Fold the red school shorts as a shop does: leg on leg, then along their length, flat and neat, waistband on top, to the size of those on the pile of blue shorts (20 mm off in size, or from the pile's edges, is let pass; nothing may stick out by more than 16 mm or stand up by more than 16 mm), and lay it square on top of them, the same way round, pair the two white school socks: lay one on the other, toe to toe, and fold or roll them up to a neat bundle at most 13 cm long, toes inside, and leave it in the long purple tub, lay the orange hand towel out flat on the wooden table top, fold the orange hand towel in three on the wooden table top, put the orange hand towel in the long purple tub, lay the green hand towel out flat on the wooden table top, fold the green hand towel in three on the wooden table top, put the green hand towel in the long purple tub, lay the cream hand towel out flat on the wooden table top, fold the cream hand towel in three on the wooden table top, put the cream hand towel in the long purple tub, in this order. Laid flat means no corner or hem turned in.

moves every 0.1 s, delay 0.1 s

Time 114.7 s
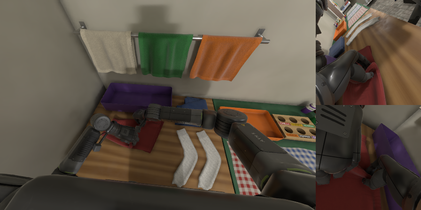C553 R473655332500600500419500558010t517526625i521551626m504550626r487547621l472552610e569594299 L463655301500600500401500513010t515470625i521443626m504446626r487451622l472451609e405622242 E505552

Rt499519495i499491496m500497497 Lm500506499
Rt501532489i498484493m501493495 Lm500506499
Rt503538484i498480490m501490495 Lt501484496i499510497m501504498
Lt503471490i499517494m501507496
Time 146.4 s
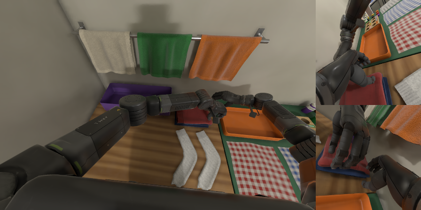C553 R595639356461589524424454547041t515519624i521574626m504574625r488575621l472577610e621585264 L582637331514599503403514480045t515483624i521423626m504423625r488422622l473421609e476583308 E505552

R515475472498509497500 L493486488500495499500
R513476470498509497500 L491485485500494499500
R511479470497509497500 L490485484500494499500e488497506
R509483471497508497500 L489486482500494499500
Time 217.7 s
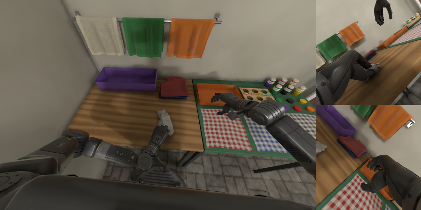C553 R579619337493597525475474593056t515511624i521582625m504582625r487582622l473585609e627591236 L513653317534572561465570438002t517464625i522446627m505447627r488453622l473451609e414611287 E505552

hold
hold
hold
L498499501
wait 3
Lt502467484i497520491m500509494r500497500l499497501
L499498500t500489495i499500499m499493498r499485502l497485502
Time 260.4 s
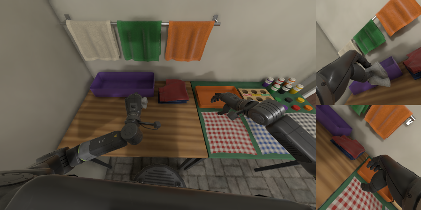C553 R579619337493597525475474593056t515511624i521582625m504582625r487582622l473585609e627591236 L474614347494564576506577436006t515468625i522448626m506446628r487453621l472451609e404616269 E505552

B503502498
B505503497
B506504496
B507505495
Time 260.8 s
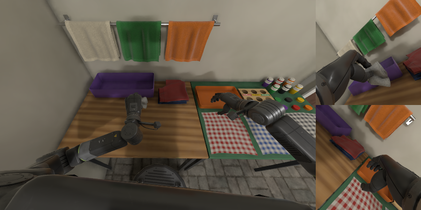C552 R579619338493597525475474593056t515511624i521582625m504582625r487582622l473585609e627591236 L474614347494564576506577436006t515468625i522448626m506446628r487453621l472451609e404616270 E505552

B507506494
B508506494
B509506494
B509506494
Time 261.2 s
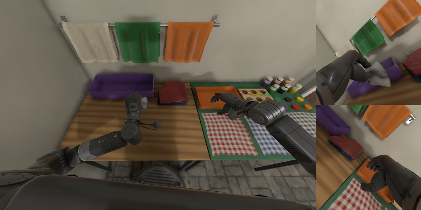C553 R579619337493597525475474593056t515511624i521582625m504582625r487582622l473585609e627591236 L474614347494564576506577436006t515468625i522448626m506446628r487453621l472451609e404616270 E505552

B509506494
B508505494
B507505494
B506505495
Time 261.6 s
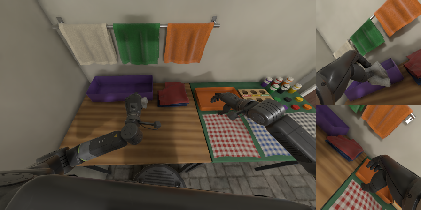C553 R579619337494597525475474593056t515511624i521582625m504582625r487582622l473585609e627591236 L474614347494564576506577436006t515468625i522448626m506446628r487453621l472451609e404616270 E505552

B505504496
B505503497
hold
B502501499
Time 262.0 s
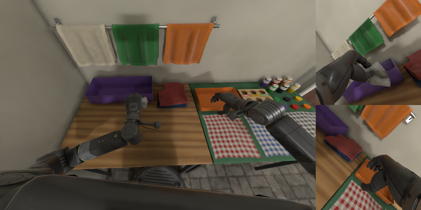C553 R579619337494597525475474593056t515511624i521582625m504582625r487582622l473585609e627591236 L474614347494564576506577436006t515468625i522448626m506446628r487453621l472451609e404616270 E505552

hold
B501501499
B502502498
B504503497
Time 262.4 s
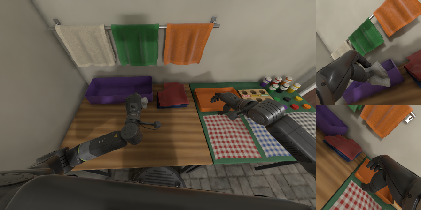C553 R579619337493597525475474593056t515511624i521582625m504582625r487582622l473585609e627591236 L474614347494564576506577436006t515468625i522448626m506446628r487453621l472451609e404616269 E505552

B506504496
B507504495
B507505495
B508505495
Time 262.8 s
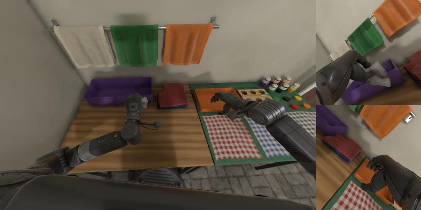C553 R579619337494597525475474593056t515511624i521582625m504582625r487582622l473585609e627591236 L474614347494564576506577436006t515468625i522448626m506446628r487453621l472451609e404616270 E505552

B508506494
B508506493
B508506494
B509506494
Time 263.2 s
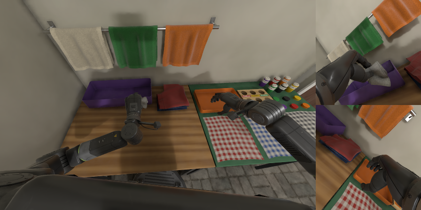C553 R579619337493597525475474593056t515511624i521582625m504582625r487582622l473585609e627591236 L474614347494564576506577436006t515468625i522448626m506446628r487453621l472451609e404616269 E505552

B508506494
B507505495
B506504496
B505503496
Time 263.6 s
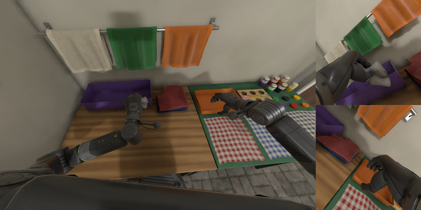C553 R579619337494597525475474593056t515511624i521582625m504582625r487582622l473585609e627591236 L474614347494564576506577436006t515468625i522448626m506446628r487453621l472451609e404616270 E505552

B504503497
hold
B501501499
B502501498
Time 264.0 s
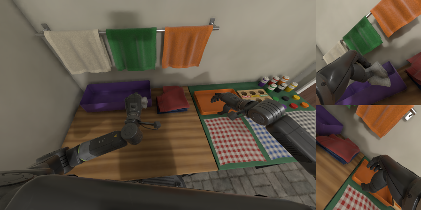C553 R579619337493597525475474593056t515511624i521582625m504582625r487582622l473585609e627591236 L474614347494564576506577436006t515468625i522448626m506446628r487453621l472451609e404616269 E505552

B504502497
B505503497
B504503497
hold
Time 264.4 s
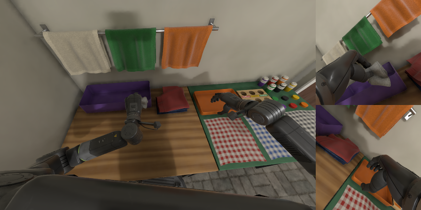C553 R579619337493597525475474593056t515511624i521582625m504582625r487582622l473585609e627591236 L474614347494564576506577436006t515468625i522448626m506446628r487453621l472451609e404616270 E505552

hold
hold
hold
hold
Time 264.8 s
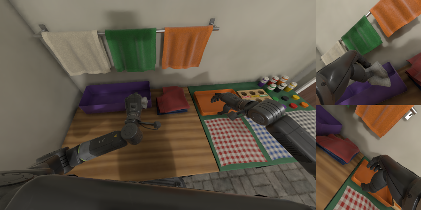C553 R579619337494597525475474593056t515511624i521582625m504582625r487582622l473585609e627591236 L474614347494564576506577436006t515468625i522448626m506446628r487453621l472451609e404616269 E505552

hold
L492500504500498500500
L485500507500496500500
L480500509499494500500
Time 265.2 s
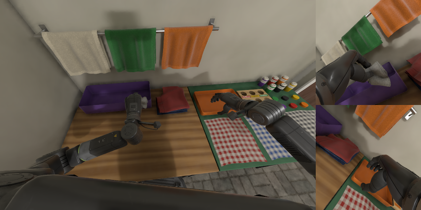C553 R579619337493597525475474593056t515511624i521582625m504582625r487582622l473585609e627591236 L473614348493564576507577436006t515468625i522448626m506446628r487453621l472451609e403616269 E505552

L478499510499493500500
L477499510499492500500
L475500511500492500500e494495502
L473500512500491500500
